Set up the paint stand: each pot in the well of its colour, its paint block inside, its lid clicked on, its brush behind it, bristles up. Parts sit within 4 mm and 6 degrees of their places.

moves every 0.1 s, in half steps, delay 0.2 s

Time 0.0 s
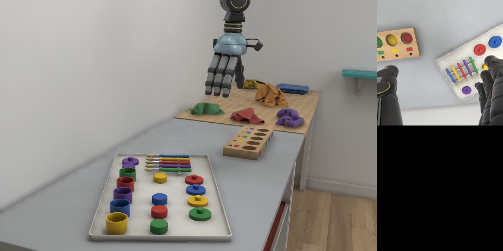C515 R537556598500600500451500413152t500408676i530590678m500590678r470590678e633425615

hold
Ri500503499r500503499
Ri500513494r500513494
Ri500520490r500520490
Ri500528483r500528483
Ri500521485r500521485
Ri500511491r500511491
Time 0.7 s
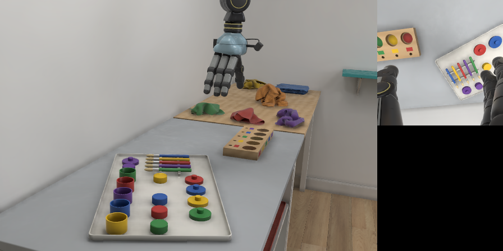C515 R537556598500600500451500413152t500408676i530606671m500590678r470606671e633425615

Ri500505496r500505496
Ri500503497r500503497
hold
Ri500505496r500505496 B501500503
Ri500507494r500507494 B504500511
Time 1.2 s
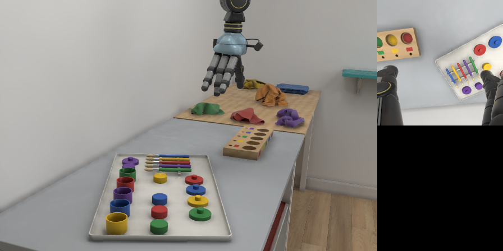C515 R537556598500600500451500413152t500407676i530619662m500590678r470619662e633425615

B508500523
R499500498 B512500535
R499500496i500503497r500503497 B516501545
Ri500502498r500502498 B519501554
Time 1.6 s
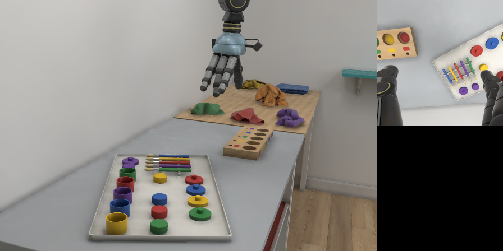C515 R535556593500600500454500411152t500407676i530622659m500590678r470622659e631425613

Ri500502498r500502498 B522501561
R500500500i500503497r500503497 B524501568
R500500498 B526502573
B526502576
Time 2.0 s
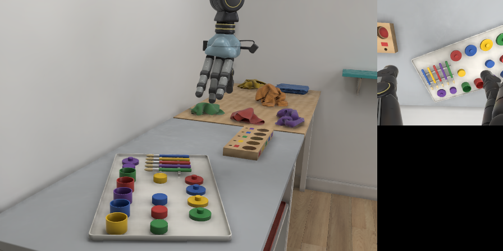C515 R527556568500600500468500405152t500407676i530623659m500590678r470623659e619425602

B526502576
B526502574
B526502571
B524502566
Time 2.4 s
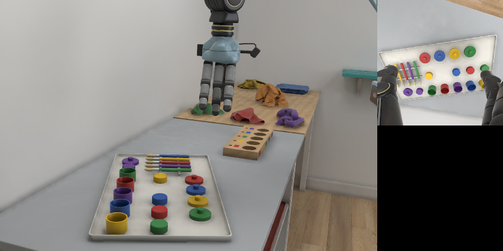C515 R524556530500600500489500401152t500407676i530622659m500590678r470622659e606425584

B521501559
B518501551
B515501542
R500500502 B511501532
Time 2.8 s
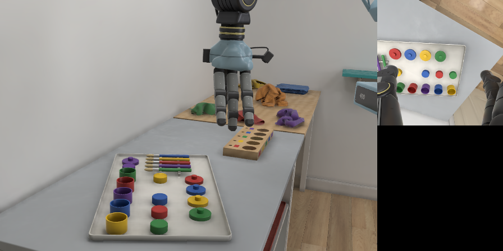C515 R527556497500600501509500400152t500407676i530622659m500590678r470622659e597425566

B507501520
R499498504
R499498506
R499500504
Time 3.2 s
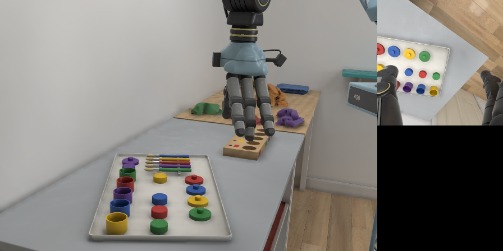C515 R531556481500600501519501402152t500407676i530622659m500590678r470622659e594425556

hold
hold
hold
hold
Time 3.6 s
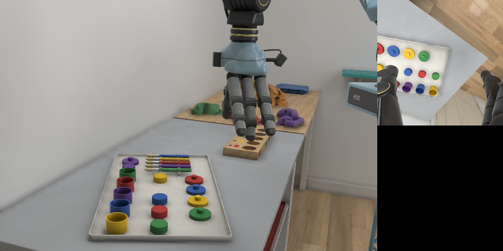C515 R531556481500600500519500402152t500407676i530622659m500590678r470622659e594425556

R493504502t500503500i500502498m500497500r500502498
R484510504500502500500t500507500m500493500
R480514505500504500500t500510500m500491500
R480514505500504500500t500510500i500503497m500490500r500503497
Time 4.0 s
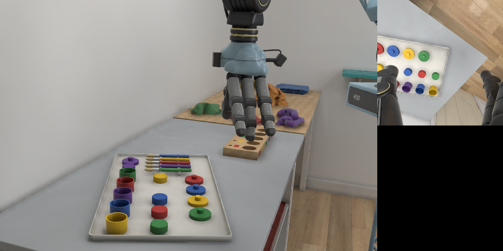C515 R531556481500600500519500402152t500408676i530622659m500589678r470622659e594425556

R474518506500508500500t500510499m500490499
R465524508500514500500t500508499m500490499
R461528508500518500500t500507500m500490500
R459528508500520502500t500506500m500490500
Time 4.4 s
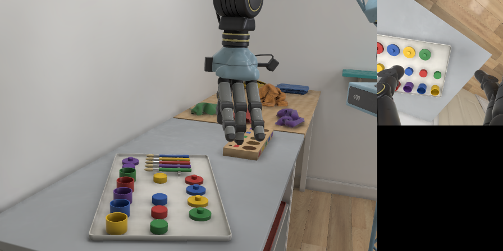C515 R526559483500600500515500401132t500420676i530621660m500576678r470621660e591428556

R456530509500522502500t500507500m500489500
R454532511500522500500t500507500m500489500
R452534510500522500500t500508499m500489500
R452532510500522502500t500508499m500489500
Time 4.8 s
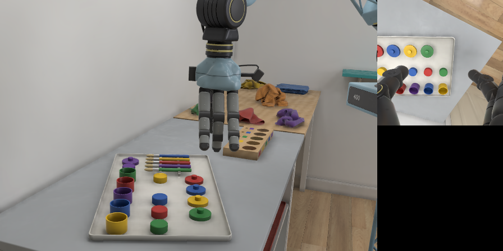C515 R517565484500600500500500400111t500428676i530621660m500563678r470621660e585434554

R452534510500524502500t500509500m500488500
R451534512500524502500t500509500m500488500
R451534512500524502500t500509500m500495500
R452532510500524502500t500509500m500496500
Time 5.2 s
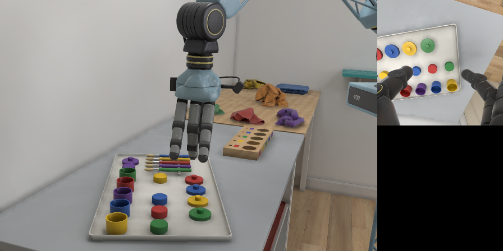C515 R507572486501600500483500401089t500437676i530621660m500550678r470621660e579441551

R452534510500524502500t500509500
R452534510500524500500t500510500m500498500
R451534512500522500500t500502500m500495500
R451534512500522502500t500511499i500501499m500480496r500501499
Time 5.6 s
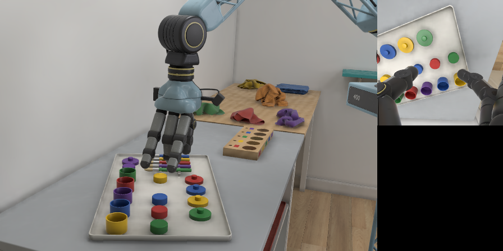C515 R497580489500600500466500406072t500447676i530621660m500543678r470621660e573449549

R452534510500524502500t500502500i500504496m500501500r500504496
R452532510500524502500t500503500i500504496m500502500r500504496
R452534510500524502500m500510502
R452534510500524502500t500501500i500503497r500503497
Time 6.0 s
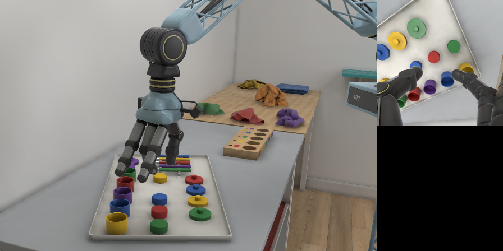C515 R488586491501600500452501412054t500455676i530620661m500532676r470620661e568458547

R452534510500522502500
R454532511500520502500i500503497r500503497
R458530510500518502500i500503497r500503497
R461528508500518502500i500503497r500503497
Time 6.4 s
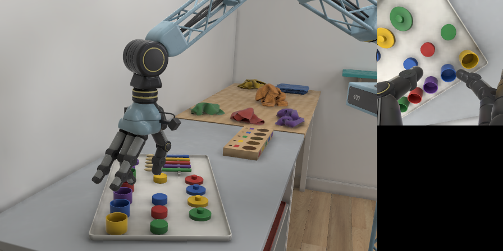C515 R476594493501600500436500423062t500456676i530619662m500541678r470619662e562468545

R463528507500516500500i500503497r500503497
R467528508500512500500
R476522506500508502500
R484514504
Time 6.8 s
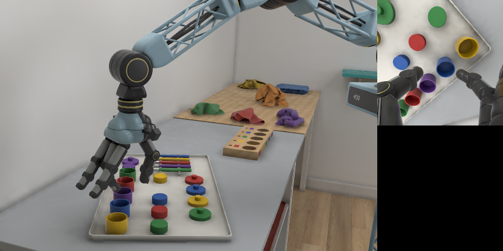C515 R468600495501600500426501432062t500456676i530617664m500541678r470617664e558479543

R489512503i500506495r500506495
R491512504
R495508503500500500500
Ri500505496r500505496
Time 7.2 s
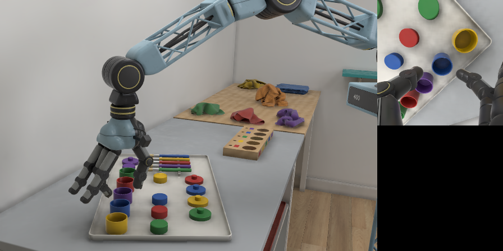C515 R463604496500600500424500435062t500456676i530616664m500541678r470616664e556484543

Ri500505496r500505496
R500500500i500505496r500505496
R500502500i500504496r500504496
R498514500
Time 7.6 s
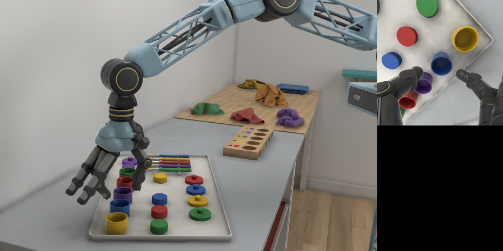C515 R463605496500600500424500435062t500456676i530621660m500541678r470621660e556486543

R499528498i500503497r500503497
R499536498
R498536500t500502500i500503497m500498500r500503497
R498530500t500505500m500494500
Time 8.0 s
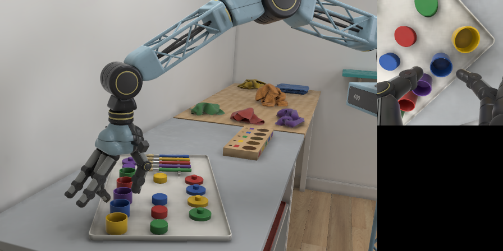C515 R463607496500600500424500435062t500456676i530621660m500541678r470621660e555488542

R500520500t500508500m500491500
R500510500t500511500m500489500
Rt500510500m500494500
Rt500501500m500498500
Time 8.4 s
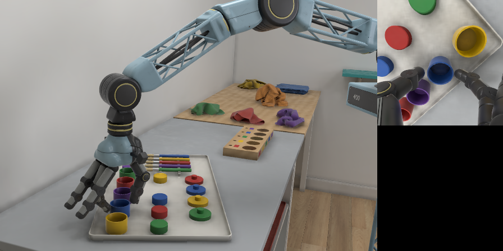C515 R462615496500600500424500435053t500459676i530621661m500536678r470621661e554492541

Rt500502499i500503497m500494498r500503497
Rt500504498i500499500m500488496r500499500
Rt500507498i500495504m500486496r500495504
Ri500494505m500488497r500494505
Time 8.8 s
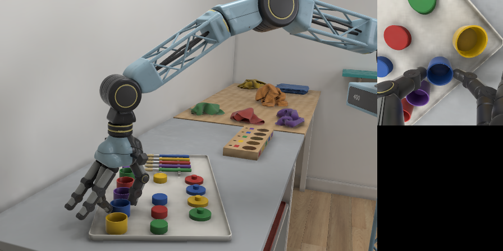C515 R462615496500600500424500435046t500463676i530620661m500533678r470620661e554492542

Rt500509498i500495504r500495504
Ri500496502r500496502
Ri500497502r500497502
hold
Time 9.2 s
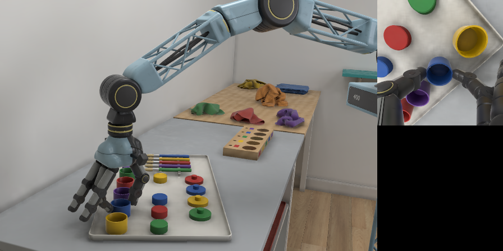C515 R462615496500600500424500435045t500463676i530612668m500532678r470612668e554493542

R500492500
R500484500i500502499m500488497r500502499
R500472500
R503462503
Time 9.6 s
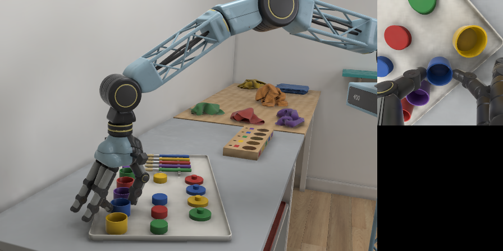C515 R462614496500600500424500435045t500463676i530606671m500532678r470606671e554492542

R512448518
R524438537500502500500
R541450566500506500500
R557468591500510498500
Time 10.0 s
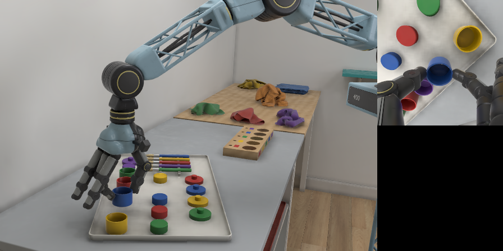C515 R464605498500600500424500435045t500463676i530608670m500532678r470608670e556485543

R568488606500514498500
R572496613500518498500
R573502616500522498500e529428565
R573502616500522498500
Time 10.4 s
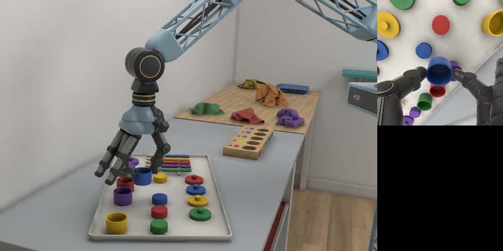C515 R476600517499600500419499442045t500463676i530608670m500532678r470608670e562465553

R573502616500520498500
R574502614500520498500
R572502613500522498500
R572502615500522498500
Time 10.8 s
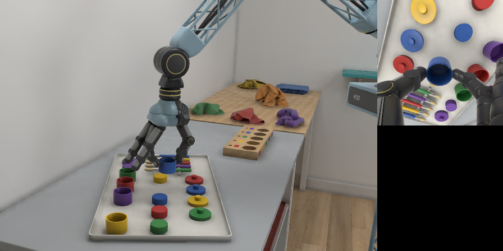C515 R492600541499600500411499455045t500463676i530608670m500532678r470608670e568450566

R574502614500520498500
R574502614500520498500
R572502613500522498500
R572502613500522498500
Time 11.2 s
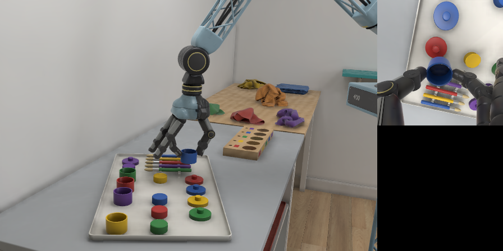C515 R507601565499600500405499469045t500463676i530608670m500532678r470608670e575440577

R574504614500520498500
R574502614500520498500
R574502614500520498500
R572502615500522500500
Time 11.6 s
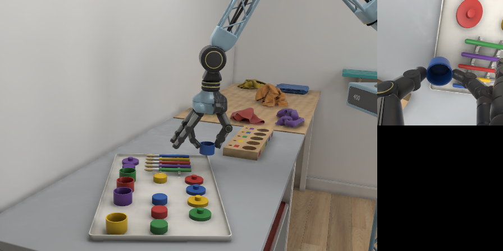C515 R522601589500600500401500484045t500463676i530608670m500532678r470608670e582434589

R574504614500522500500
R574504614500520498500
R572502613500520498500
R574502614500522498500
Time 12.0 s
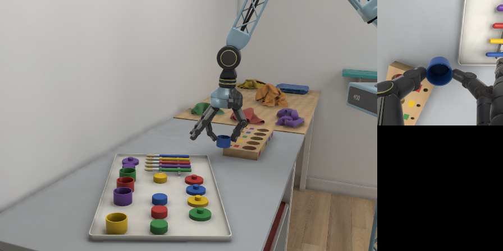C515 R536602610499600500400499498045t500463676i530608670m500532678r470608670e589430603

R574502614500522500500
R574502614502520500500
R574502614502520499500
R574502614500520498500
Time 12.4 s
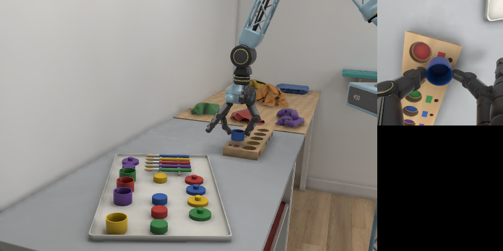C515 R553603637500600499401500515045t500463676i530608670m500532678r470608670e597428617

R574504614500520498500
R572504613500518500500
R565506599500512500500
R555510584502506500500
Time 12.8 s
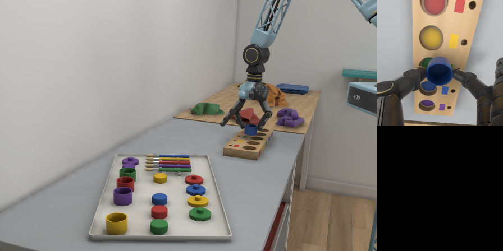C515 R568603662500600500404500529045t500463676i530608670m500532678r470608670e606428631

R536512555
R520512528
R508508510
hold
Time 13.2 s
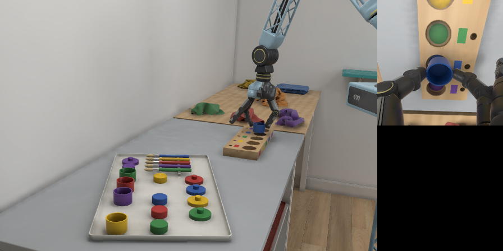C515 R578605677500600500406500533045t500463676i530608670m500532678r470608670e613431643

hold
hold
hold
hold
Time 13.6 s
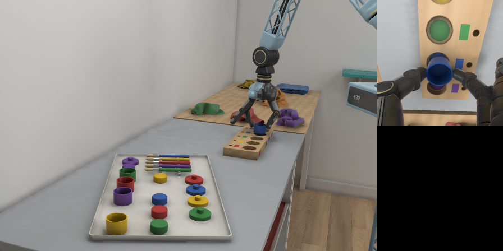C515 R579606678500600500406500533045t500463676i530608670m500532678r470608670e613432644

R501506494498500500500
R503512488
R502518492
R501518496
R500518498t500507499m500491498
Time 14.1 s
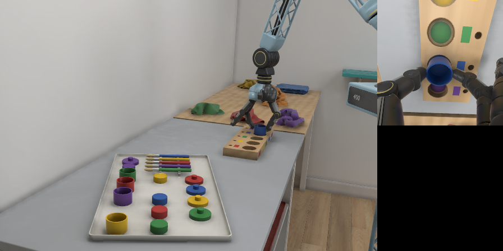C515 R579608676500600499406500533045t500463676i530608670m500532678r470608670e613432644

R502522499
R504522499
hold
hold
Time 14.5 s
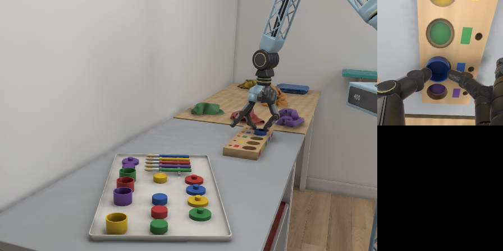C515 R579609676500600500406500533027t500472673i530608670m500523675r470608670e611433645

R503522497
hold
R503512497
R504500499
R504496499t500497501i500504497m500500501r500504497
R502494499t500491502i500507494m500509502r500507494
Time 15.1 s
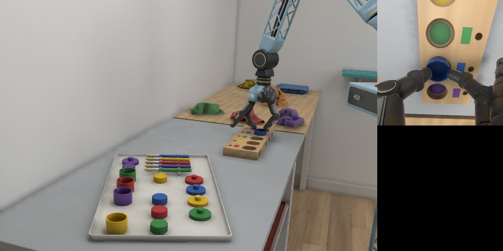C515 R579609676500600500406500533027t500472673i530608670m500523675r470608670e611433645

Rt500487502i500514489m500515502r500514489
Rt500488502i500514489m500514502r500514489
Ri500510492m500509501r500510492
hold
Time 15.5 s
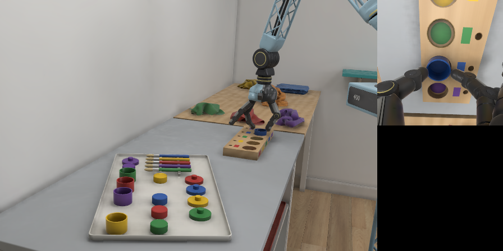C515 R579608676500600500406500533046t500464675i530618663m500533678r470618663e612433645

R499498498t500499500m500501500
R489494487t500497500m500503500
R476490473
R451490450
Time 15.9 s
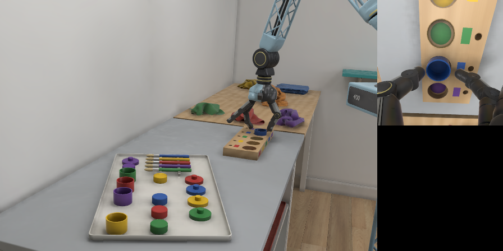C515 R579608676500600499406500533056t500459676i530624657m500539678r470625657e612432644

R430492428
R413496414
R407498406
R405498403
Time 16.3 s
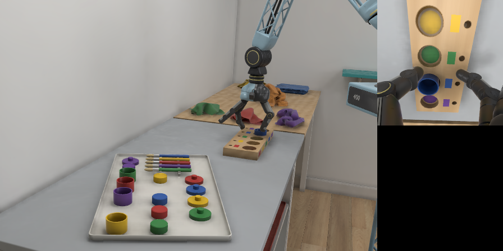C515 R570606666500600499406500533061t500457676i530624657m500541678r470625657e606431637

R403498403
R405498403
R405498405
R405498405
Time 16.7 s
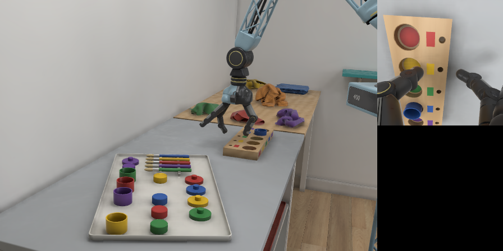C515 R547606644501600500406501533061t500457676i530624657m500541678r470625657e594432622

R405498403
R405500403
R405500403
R405498403
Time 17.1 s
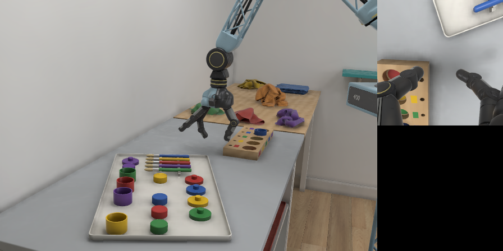C515 R528605624501600500406501533061t500457676i530624657m500541678r470625657e584436607

R405498403e464530445
R405498403500500502500
R405500405
R405498403
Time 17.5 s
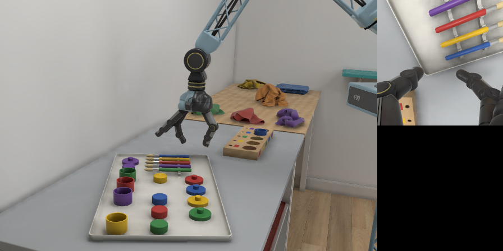C515 R508605603501600500406501533061t500456676i530624657m500541678r470625657e575441593

R405498403
R407498404
R405500403
R405500405
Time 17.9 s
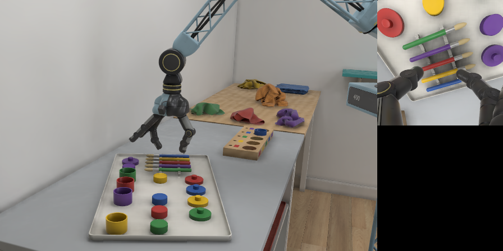C515 R487605583501600500406501534061t500456676i530625657m500541678r470625657e568450581

R406500408
R417502415
R428504426
R451508450
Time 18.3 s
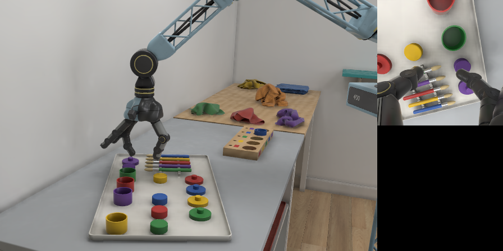C515 R470605566501600500406501534061t500456676i530624657m500541678r470625657e560463569

R472510472
R490506491
hold
R500500500
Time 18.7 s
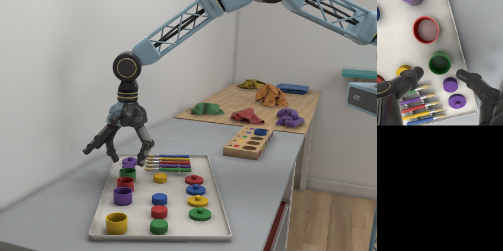C515 R459606554501600500406501534061t500456676i530625657m500541678r470625657e555474563

hold
R502502500
R502512500
R502524499
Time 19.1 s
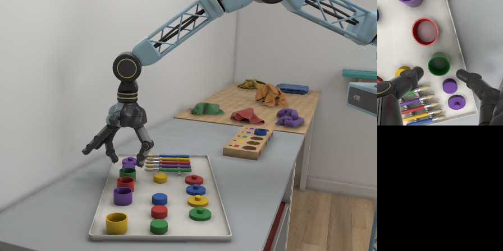C515 R458607553500600500406500533061t500456676i530625657m500541678r470625657e555475563

R500532498
R500532498t500502500m500498500
R500526498t500506500m500495500
R500518498t500509500m500491500
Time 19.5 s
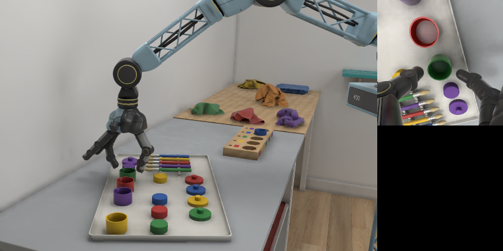C515 R459611553500600500406500533061t500457676i530625657m500541678r470625657e554477563

R500508500t500511500m500489500
Rt500503499m500497499
Rt500504498i500498502m500493498r500497502
Rt500507498i500493506m500489497r500493506
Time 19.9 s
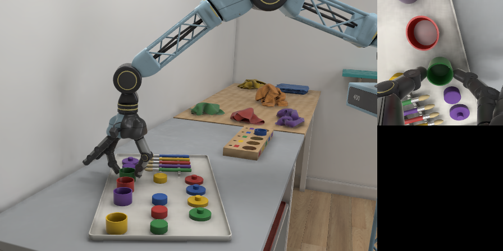C515 R459615553500600500406500533047t500464676i530625657m500534678r470625657e553480563

Ri500491508m500488497r500493506
Rt500508498i500491507r500492506
Ri500491507r500492506
Ri500494505r500492506
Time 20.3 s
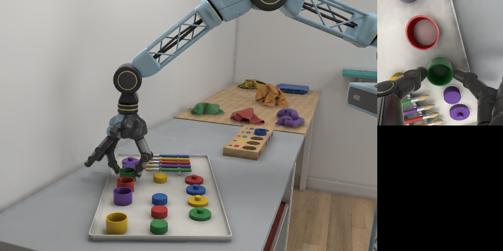C515 R459615553500600500406500533046t500464676i530618663m500533678r470618663e553480563

Ri500497502r500492505
Rm500488498r500492505
Ri500497502
R500492500r500494503
